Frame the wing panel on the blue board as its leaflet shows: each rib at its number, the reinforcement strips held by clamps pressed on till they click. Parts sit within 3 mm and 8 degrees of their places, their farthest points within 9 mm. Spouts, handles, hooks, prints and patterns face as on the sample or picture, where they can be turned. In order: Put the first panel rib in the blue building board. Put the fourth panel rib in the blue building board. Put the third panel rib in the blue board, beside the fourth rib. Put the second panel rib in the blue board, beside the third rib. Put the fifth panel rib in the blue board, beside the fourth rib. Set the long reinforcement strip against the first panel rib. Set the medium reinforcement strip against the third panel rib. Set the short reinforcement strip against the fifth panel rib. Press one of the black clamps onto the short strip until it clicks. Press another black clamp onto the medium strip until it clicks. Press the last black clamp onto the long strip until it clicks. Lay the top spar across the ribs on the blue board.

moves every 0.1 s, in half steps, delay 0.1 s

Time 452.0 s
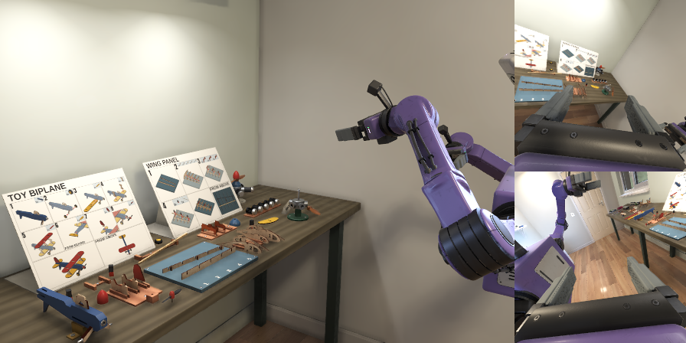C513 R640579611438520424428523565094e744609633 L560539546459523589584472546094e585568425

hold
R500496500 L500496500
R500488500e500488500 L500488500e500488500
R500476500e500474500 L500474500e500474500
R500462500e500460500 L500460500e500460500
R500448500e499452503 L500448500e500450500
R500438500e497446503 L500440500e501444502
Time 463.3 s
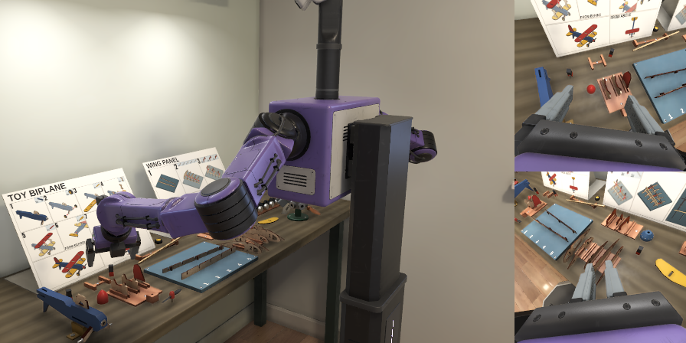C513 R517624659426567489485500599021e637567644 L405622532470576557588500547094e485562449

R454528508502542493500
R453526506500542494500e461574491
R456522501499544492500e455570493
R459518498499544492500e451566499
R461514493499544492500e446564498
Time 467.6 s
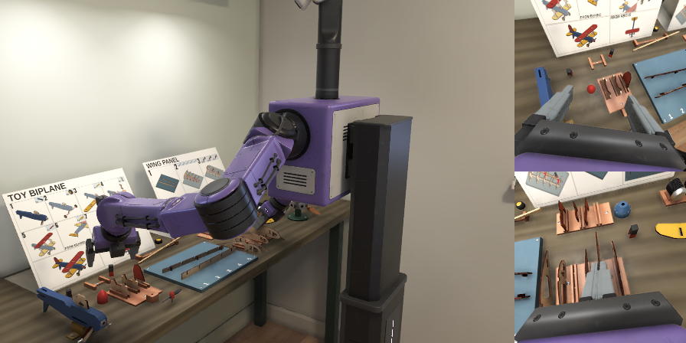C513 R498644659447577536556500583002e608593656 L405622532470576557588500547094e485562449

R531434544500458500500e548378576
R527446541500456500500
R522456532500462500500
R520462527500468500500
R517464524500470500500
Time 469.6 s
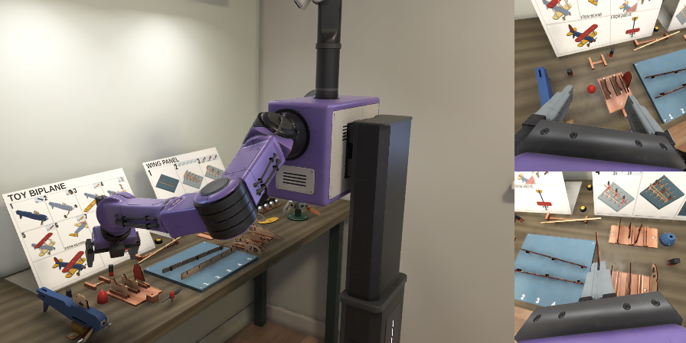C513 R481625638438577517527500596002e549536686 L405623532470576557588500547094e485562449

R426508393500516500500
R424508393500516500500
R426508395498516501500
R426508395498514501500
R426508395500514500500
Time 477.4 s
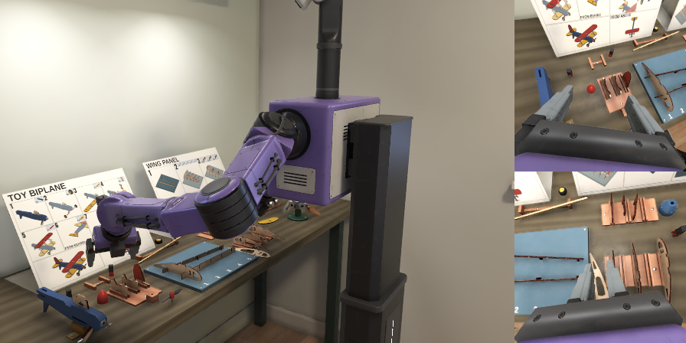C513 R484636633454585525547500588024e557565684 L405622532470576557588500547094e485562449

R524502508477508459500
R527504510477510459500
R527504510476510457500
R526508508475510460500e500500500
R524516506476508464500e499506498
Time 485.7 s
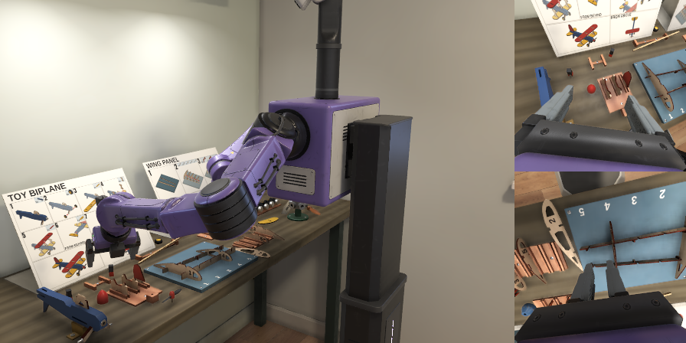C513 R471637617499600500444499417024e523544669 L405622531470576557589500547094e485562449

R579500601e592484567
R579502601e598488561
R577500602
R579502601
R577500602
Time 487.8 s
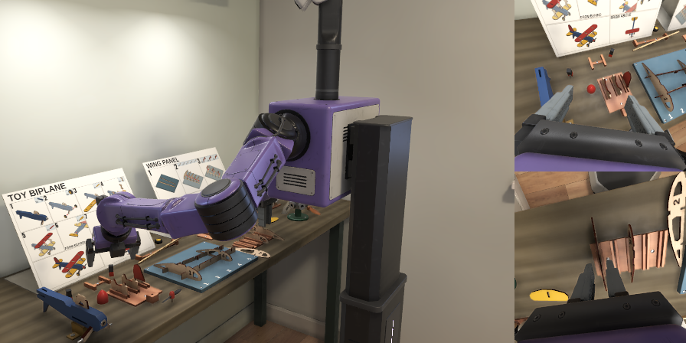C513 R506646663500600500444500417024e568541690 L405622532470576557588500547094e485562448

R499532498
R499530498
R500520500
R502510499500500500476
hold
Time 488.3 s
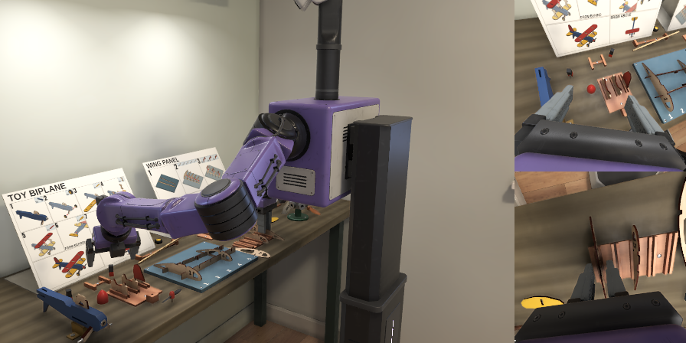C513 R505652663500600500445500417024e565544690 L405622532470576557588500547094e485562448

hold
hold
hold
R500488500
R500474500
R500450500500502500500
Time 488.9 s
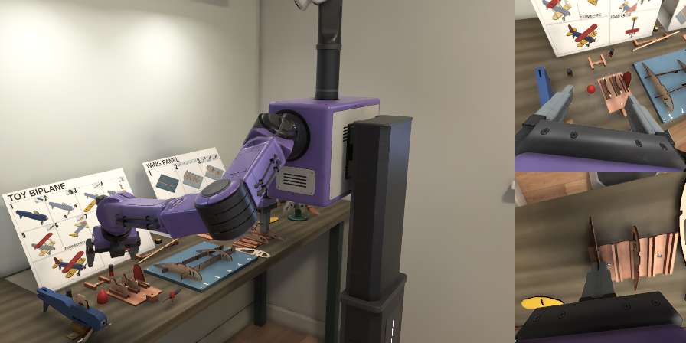C513 R506651663500600500445500417002e566544690 L405622532470576557588500547094e485562448

R500432500500508500500
R499424498500536500500
R495426491500566500500
R479442471500590500500
R461460450500600500500e465504498
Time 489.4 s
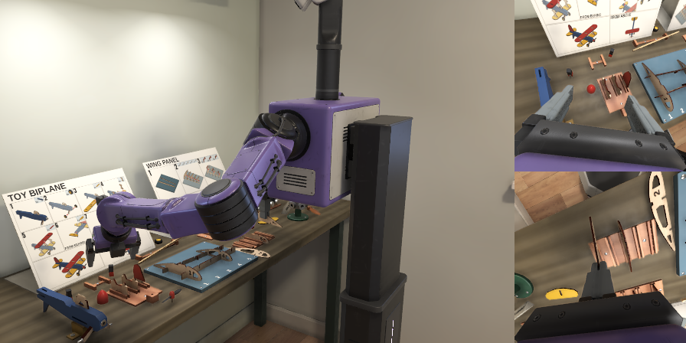C513 R505637662499600500426499432002e571538690 L405622532470576557589500547094e485562448

R445478430500604500500e434514494
R439492418500604500500e418526489
R435498413500604500500
R435500413498606501500
R436500415499606503500
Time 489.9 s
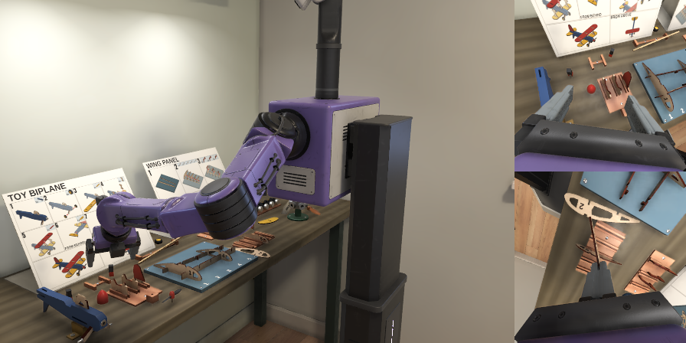C513 R495633649500600501400501495002e558541689 L405623532470576557588500547094e485562449

R438500416499606503500
R438500416501606502500
R437500414500606500500e423544457
R436500415501606502500
R436500415499606503500
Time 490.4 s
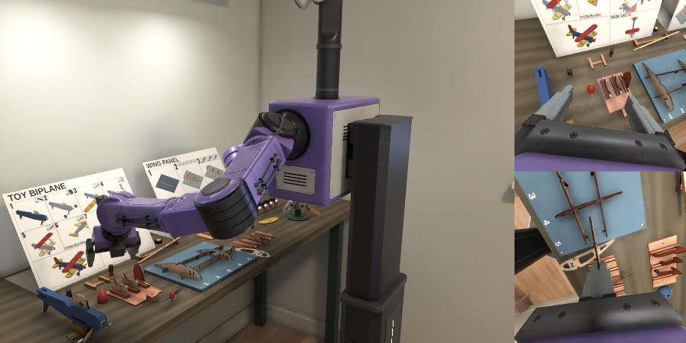C513 R479633629501600500431500572002e540548682 L405622532470576557588500547094e485562449

R436500417501606502500
R437500414501606502500
R437498414501606502500
R437500414499604503500
R439504420499602503500
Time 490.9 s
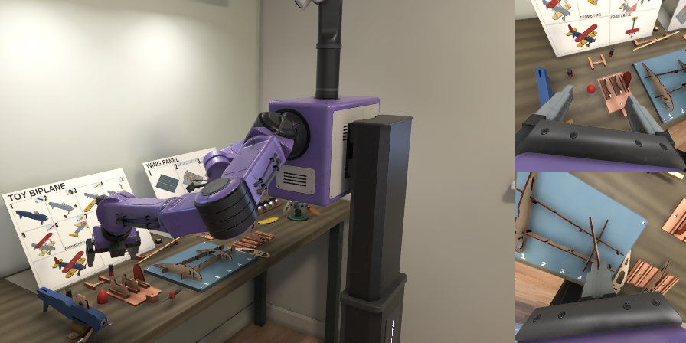C513 R466633610500600501503499600002e525557669 L405622532470576557588500547094e485562449

R446514426498594501500
R460530446500570500500
R475544466501544502500
R489550487
R497548497
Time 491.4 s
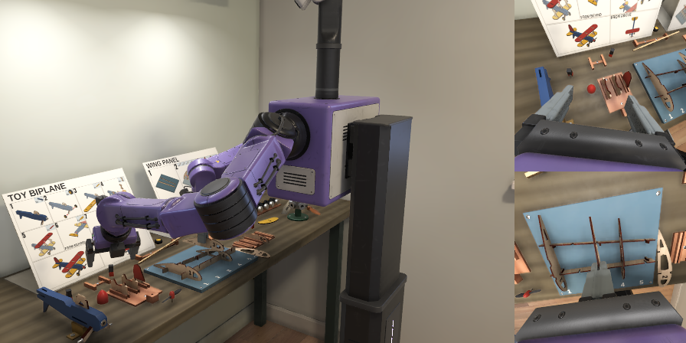C513 R456638598500600500554500584002e516565655 L405622531470576557588500547094e485562449

R500532500
R500518500
R500506500500500500500
hold
hold
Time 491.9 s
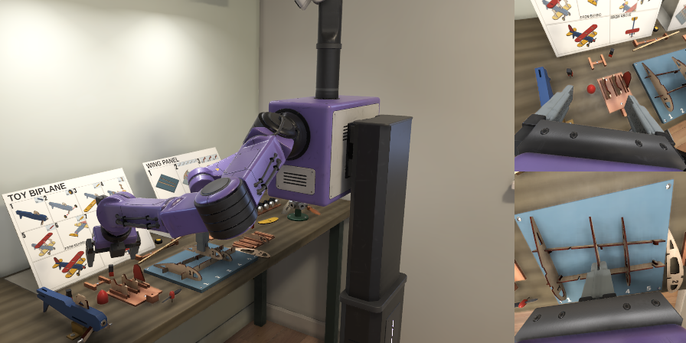C513 R456644597500600500556500583002e516568652 L405622532470576557588500547094e485562449

hold
R500506500
R498512501
R500522500
R500526500
R500528500
R500526500
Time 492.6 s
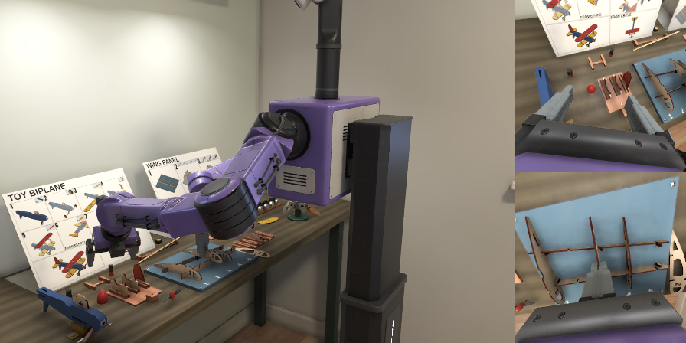C513 R456647597500600500556500583002e516570651 L405622532470576557588500547094e485562449

R500518500
R500510500
R500504500
hold
hold
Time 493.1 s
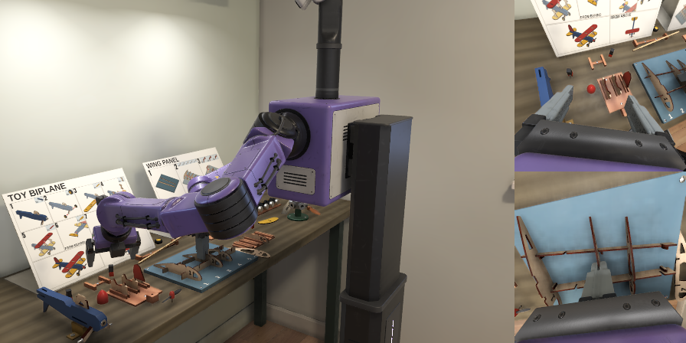C513 R456650598500600500556500583002e517572650 L405622532470576557588500547094e485562449

R500502500500500500518 L507500508499498498460
R500500500 L517502517497496499460
R500490500 L536504536494494496460
R500476500500500500506 L555506553489490493488
R501450502e499482515 L574508571486488490500
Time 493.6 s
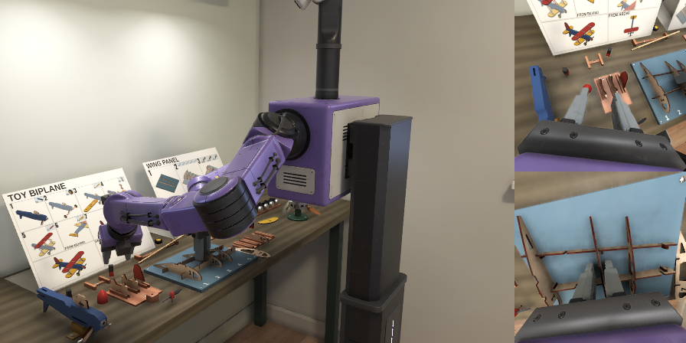C513 R456650597500600500556500583026e517572650 L409623535470578555587500549042e485561448

R505432507 L587508584483484489500
R520426531 L594508592483484489500
R540436558 L597508593485482488500
R554456579 L587508584485482488500
R558474585 L579508574486484490500e344364609
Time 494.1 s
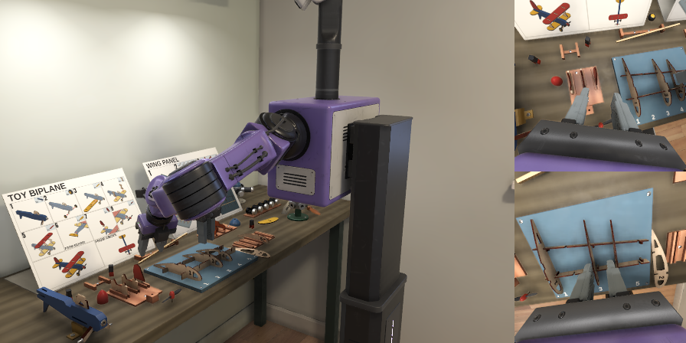C513 R460637603500600500555500583026e519566658 L428625553471586542581499558042e471555453

R560486591 L576508570487484488500e354364645
R565490598 L588510581488484485500
R569488603 L596510589488484485500
R573486608 L601510593486482484500
R573486610 L602508595486482484500
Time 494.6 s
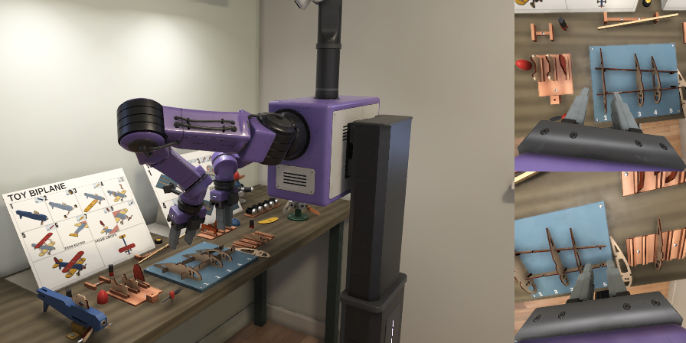C513 R473633623499600500555500583026e534561675 L445627570474592529573499568042e441530483

R575488609e609480556 L602508595488482483500
R573488608 L601508593488484483500
R573488608 L601508593489484483500
R573486608 L601508593489484483500
R574486607 L601508593489482483500
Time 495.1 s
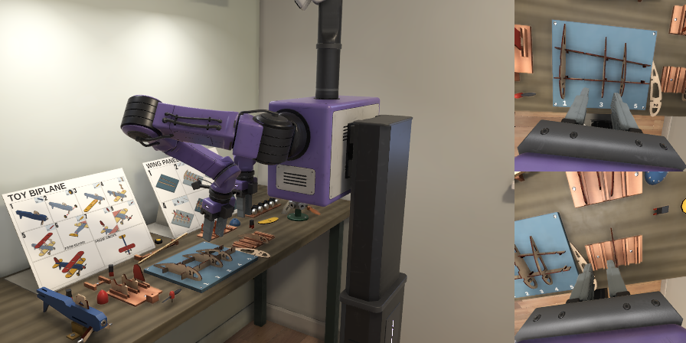C513 R487630644499600500555500583026e557556687 L465629588482597518565498576042e434531520

R571488604 L601508593489482483500
R567488599 L601508591489482483500
R559490587 L601508591491484482500
R545492567 L598512590491484480500
R531494544 L587522582493484481500
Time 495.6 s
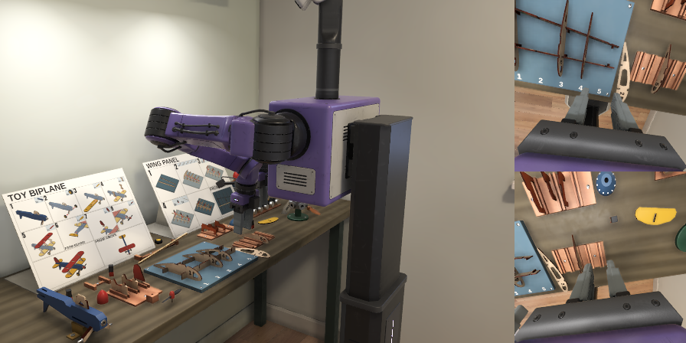C513 R503628668500600500555500583026e580550690 L489631610494600507553498585042e440540547

R515496524 L568540565495488485500
R506498511 L543558542
L523574522499496496500
L507578508
L501570502
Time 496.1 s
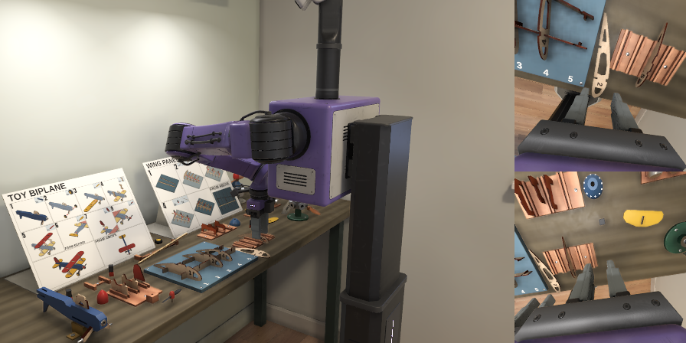C513 R506627672500600500555500583026e585548689 L501641621502600502546497589042e450551561

L498552501
L497532499
hold
hold
hold
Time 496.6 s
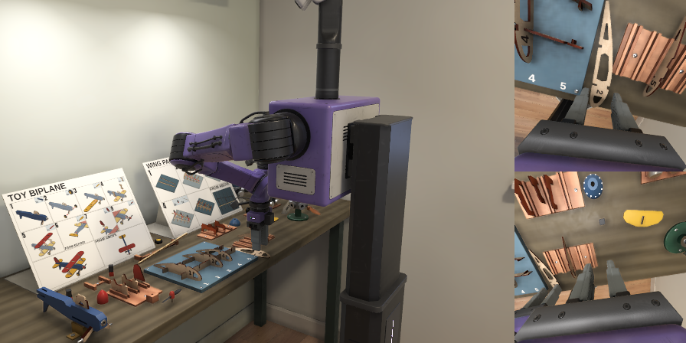C513 R506627672500600500555500583026e585548689 L501650621502600503546497589042e452558562

hold
L498508501
L498516501
L497524499
L497524499
L498524501
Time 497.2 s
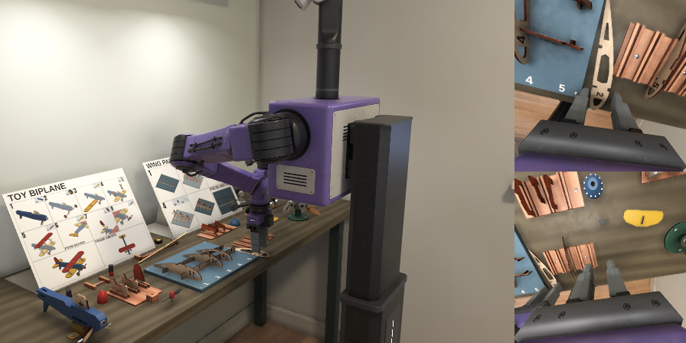C513 R506627672500600500555500583026e585548689 L501652621502600503546497589042e452559562

L500522500
L500516500
L500510500
hold
hold
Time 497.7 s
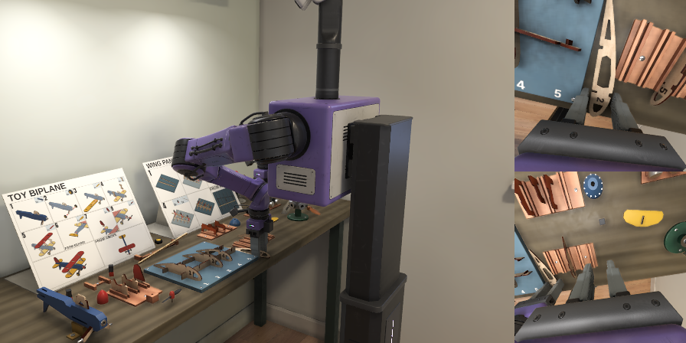C513 R506627672500600500555500583026e585548689 L501657621502600503546497589042e453562562

hold
L499500498500502500488
hold
hold
L500500500
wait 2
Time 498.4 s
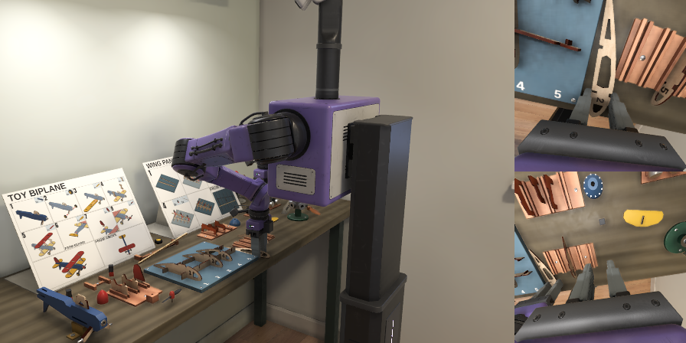C513 R506627672500600500555500583026e585548689 L501657621502600503547497588033e453562562

L500490500
L500478500
L500460500
L500446500
L499430498
L496420495502500499500
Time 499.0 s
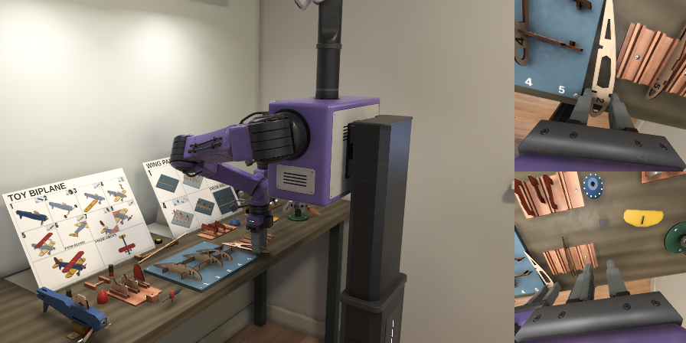C513 R506627672500600500555500583026e585548689 L501653621502600503547497588033e452558562

L488424491509500495500
L482436485517500489500
L476452479526502484500
L472462474533502480500
L468470471536504476500
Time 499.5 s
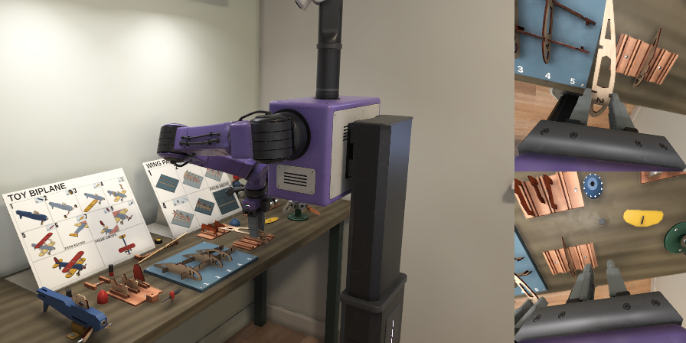C513 R506627672500600500555500583026e585548689 L498636619506599511546487588033e444551553

L468476469538504476500
L465478468539504478500
L467480467539502478500
R495496491 L465478468539502478500
R488490479 L464478466538504476500
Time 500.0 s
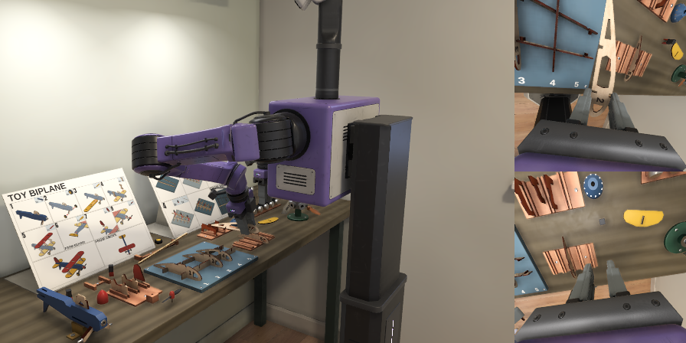C513 R506627672500600500555500583026e585548689 L491631612523590538544456578033e435554525

R474478458 L464478466539504478500
R461468438e450508503 L464478464539504478500
R445458418 L466476463539504478500
R436452404 L463474467538502476500
R431448397 L461474467538502476500
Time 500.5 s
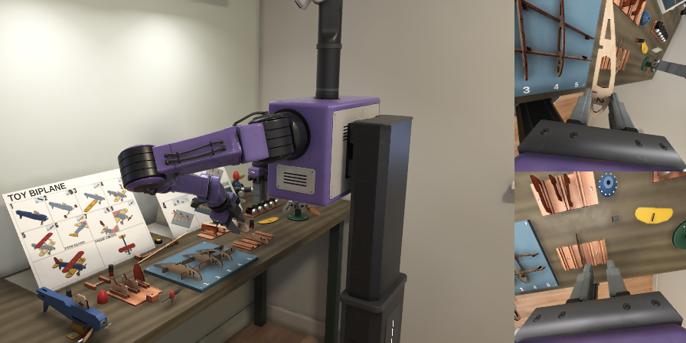C513 R500622663500600500556500583026e577549690 L484626605539571559536429561033e436556499

R430446393 L461474467539502478500
R432446393 L462474465539502478500
R432446393 L463474462541502477500
R436448398 L463472462541504477500
R438452405 L464472464541504477500
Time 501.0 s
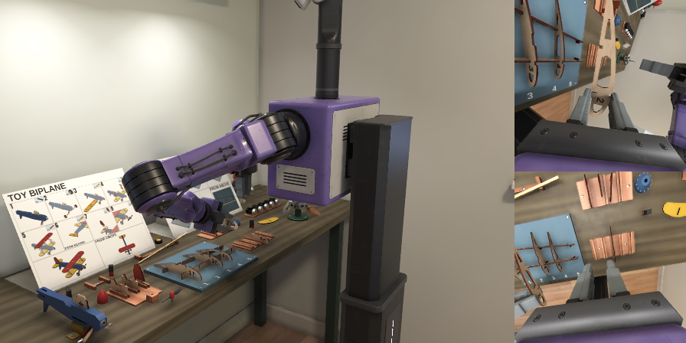C513 R487612643500600501556499583026e554547687 L476621598548547574524412541033e446562480

R451460422 L468472469536502481500
R463470443 L474476475530502483500
R480484467 L485484486519502489500
R490492484
L500498500
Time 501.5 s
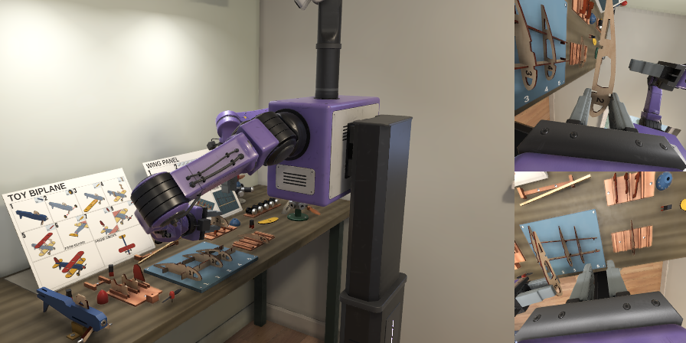C513 R475603625500600501555499583026e538545680 L468616591555519582511402515033e451566473

hold
hold
hold
R495500491
R487500481
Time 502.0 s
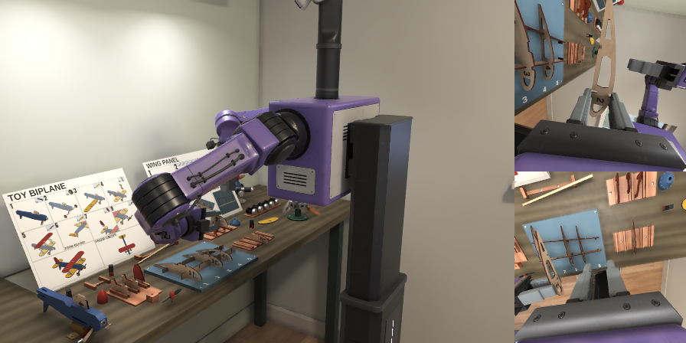C513 R474603624500600500556500583026e537545680 L468615591555517582510401514033e451566473

R476502462
R462502441e449512463
R448504421
R437504406
R435508402
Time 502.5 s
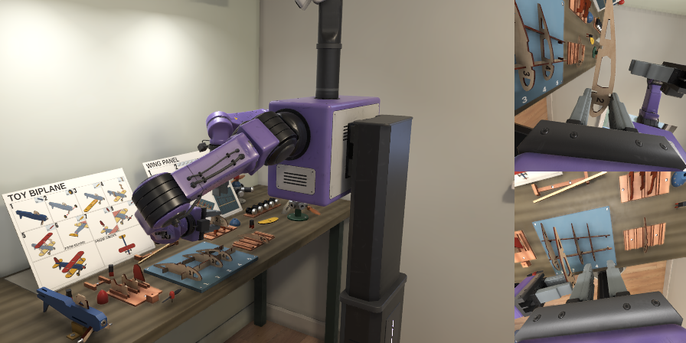C513 R469603615500600500556500583026e528546674 L468615591555517581510402514033e451566473

R440512409
R456520431
R471524455
R486520479
R494512494
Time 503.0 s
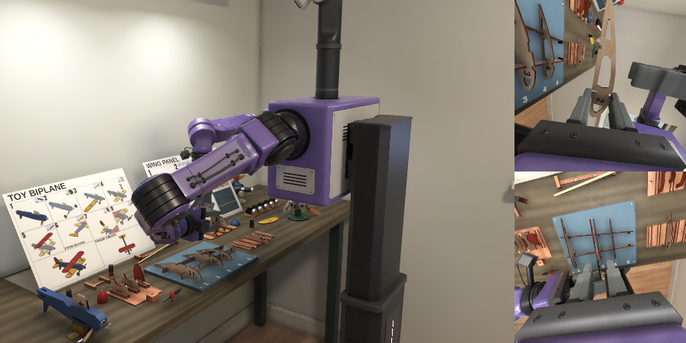C513 R457606598501600501555499583026e515548659 L468616591555517581510401514033e451566473

hold
R500502500
hold
hold
R500506500
R501514502
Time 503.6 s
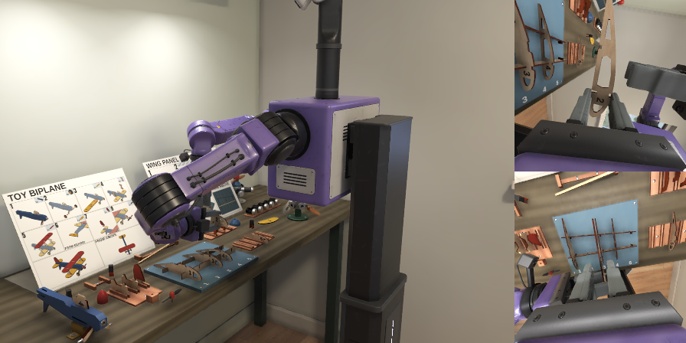C513 R456608597500600500555500583026e514549658 L468615591555517581510401514033e451566473

R501526502
R501532502498502501500
R501536502
R500532500
R500522500
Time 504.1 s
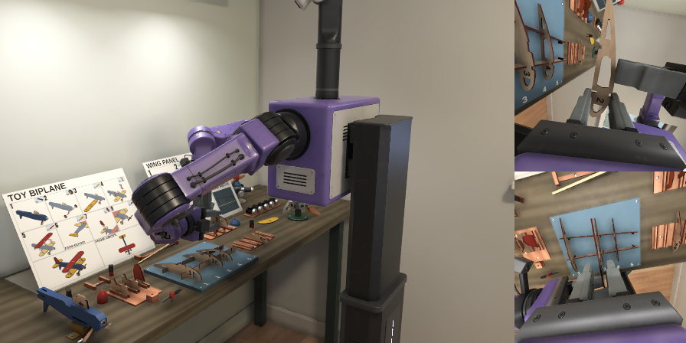C513 R457613597500600500556500583026e515552658 L468615591555517581510401514033e451566473

hold
hold
R500500500
R500500500500500500474
hold
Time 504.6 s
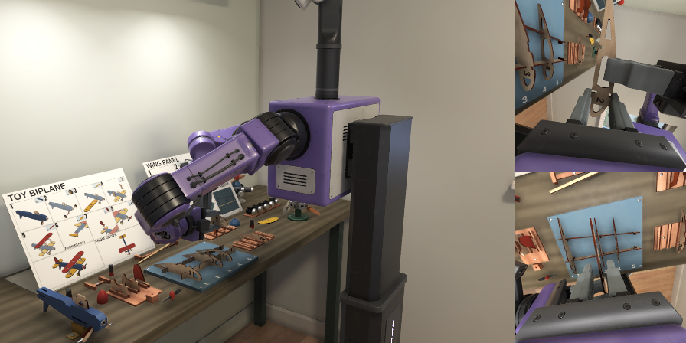C513 R456616597500600499556501583026e515553658 L468615591555517581510401514033e451566473

hold
hold
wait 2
L500500500500500500517
hold
L500500500
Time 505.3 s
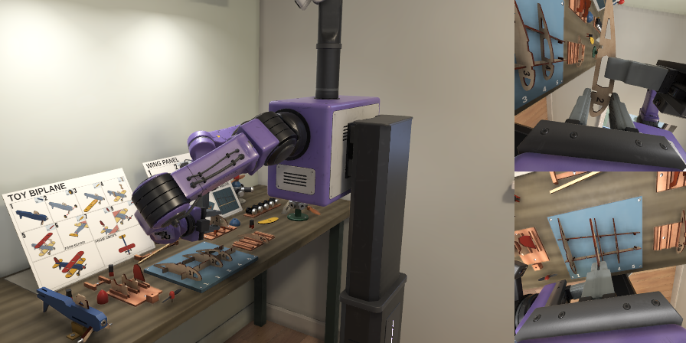C513 R456616597500600499556501583002e515553658 L468615591556517581510401514049e451566474

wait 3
L499498496
L493496487
L482494473
L469490454
L457490439499498503490
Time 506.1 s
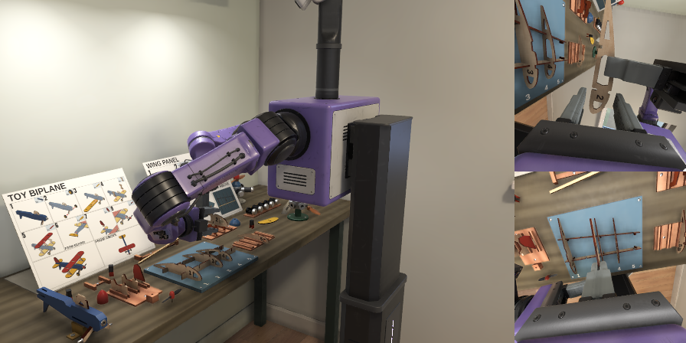C513 R456616597500600499556501583002e515553658 L466615588555517581510402514050e452565472

L450490433499498509500
L447496436496498518500
L448502442491496529500
L448508449488496536500
L446510451487494541500
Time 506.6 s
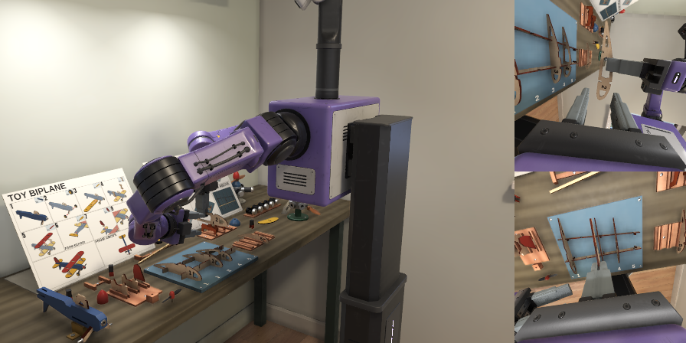C513 R456616597500600499556501583002e515553658 L457614576552524582519403517040e455556465

L446510451487494541500
L445510452487494541500
L445510452485494541500
L445510452486494543500
L445508452486494543500
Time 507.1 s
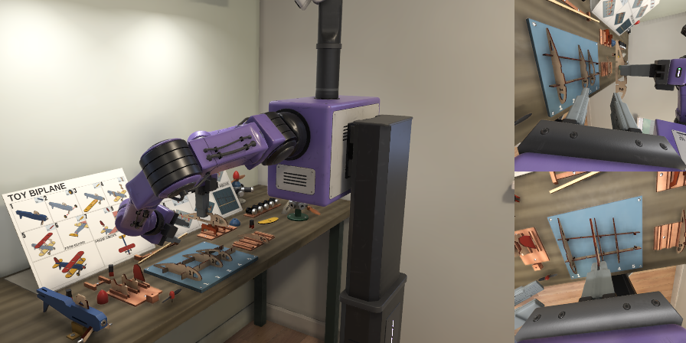C513 R456616597500600499556501583002e515553658 L444616564536548580548417528040e460546459

L444508450488494543500
R497502499 L442508451487494541500
R494508494 L442508451487494541500
R482522485 L442508451485494541500
R469536473 L442506451486494543500e523466487
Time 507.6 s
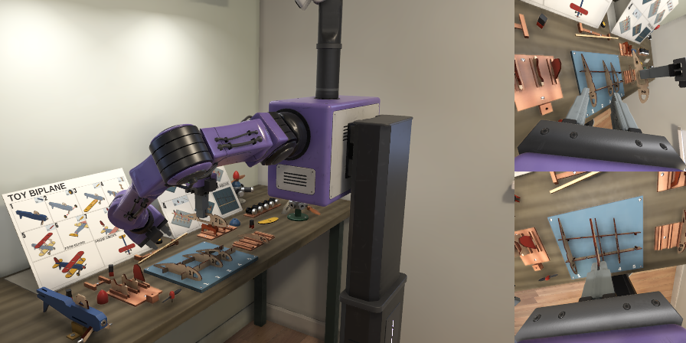C513 R456616597500600499556500583002e514554657 L431618554515564576569439538040e465539455

R459552464 L442506451486494543500e520468491
R454566459 L441506449488494543500e520470491
R457572464501498502500 L441504449487494541500
R467572474 L441504449487494541500
R481568483 L442504451485494541500
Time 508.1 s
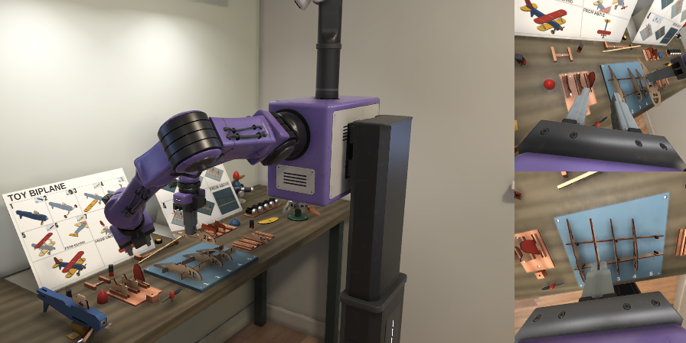C513 R447629590500600500556500583002e510559646 L419619543490572569583467546040e470533453

R493566492 L442504451486494543500
R499560498 L448502455486494539500
R500550500 L456500460491494533500
R499536503 L468500471494496524500
R500520500 L481500483
